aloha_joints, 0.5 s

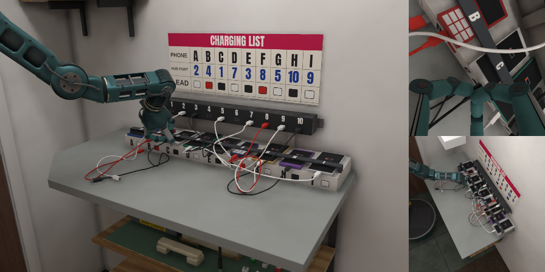R joints 1 38 51 34 -99 24, 628 87 67, 46 24 -86, 78 -57 25, 4, tips 0 -15 136, 0 0 130, -13 8 136. Torso joints 786. Base. Camera 146 -1018 491, 46 82 -33, 87 -50 -3
[0.020, 0.660, 0.893, 0.592, -1.721, 0.421, 0.03, 0.000, -0.015, 0.136, 0.000, 0.000, 0.130, -0.013, 0.008, 0.136, 0.786, 0.000, 0.000, 0.000]

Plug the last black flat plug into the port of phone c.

[0.031, 0.622, 0.910, 0.588, -1.706, 0.408, 0.00, 0.000, -0.009, 0.132, 0.000, 0.000, 0.131, -0.005, 0.004, 0.130, 0.786, 0.000, 0.000, 0.000]
